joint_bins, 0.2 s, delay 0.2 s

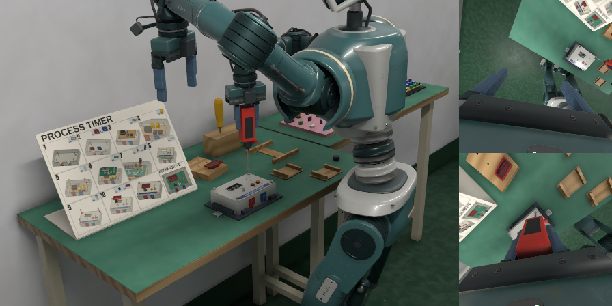R joints 82 27 -82 116 85 -97 132, 362 -55 212, 0 -1 -100, -69 -72 1, 42. L joints 1 121 24 113 129 -98 33, 321 345 438, 0 0 -100, 0 -100 0, 110. Torso joints 450. Base. Camera -424 1418 818, 46 -80 -38, -87 -48 -4

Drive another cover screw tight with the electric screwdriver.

130 127 130 128 131 126 129 74 128 128 128 128 128 128 128 255 128 128 128 128
